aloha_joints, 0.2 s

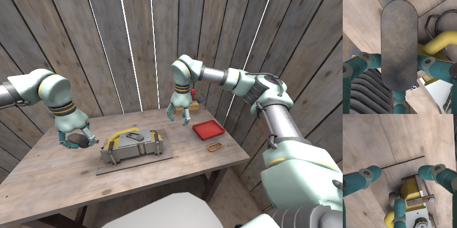R joints 102 43 -88 99 -122 123 69, 501 -233 210, 0 0 -100, -58 82 0, 56, tips 0 -36 146, 31 18 146, -31 18 146. L joints 111 34 -105 93 -107 105 13, 525 183 195, 0 1 -100, 99 -17 -1, 42, tips 0 29 146, 26 -15 146, -24 -14 145. Torso joints 331. Base. Head -21 36. Camera 108 -32 561, 75 -29 -59, -36 -93 0
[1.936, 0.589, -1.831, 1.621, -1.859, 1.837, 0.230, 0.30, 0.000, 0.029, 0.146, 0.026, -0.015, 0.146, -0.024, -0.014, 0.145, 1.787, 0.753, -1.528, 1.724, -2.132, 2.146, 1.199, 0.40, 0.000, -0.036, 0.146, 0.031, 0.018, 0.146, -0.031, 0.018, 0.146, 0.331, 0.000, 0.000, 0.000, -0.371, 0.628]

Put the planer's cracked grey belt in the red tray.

[1.937, 0.588, -1.831, 1.621, -1.860, 1.838, 0.231, 0.19, 0.000, 0.000, 0.131, -0.009, 0.009, 0.121, 0.009, 0.005, 0.124, 1.742, 0.605, -1.501, 1.685, -2.137, 2.111, 1.274, 0.40, 0.000, -0.037, 0.147, 0.032, 0.018, 0.146, -0.031, 0.018, 0.146, 0.331, 0.000, 0.000, 0.000, -0.371, 0.628]
